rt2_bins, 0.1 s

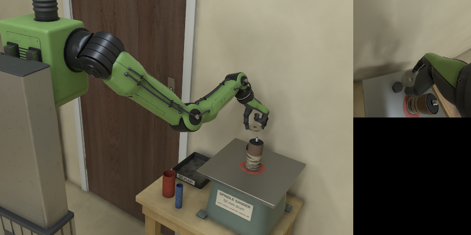R 603 -483 358, -1 0 -100, 57 -82 -1, 29, tips 15 18 124, 15 79 125, 6 43 64, -10 42 56. Base. Camera -687 -791 1057, 79 40 -46, 47 -88 4

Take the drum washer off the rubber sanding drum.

0 128 128 116 128 129 131 218 128 128 128 128 128 128 128 129 128 128 129 127 128 128 128
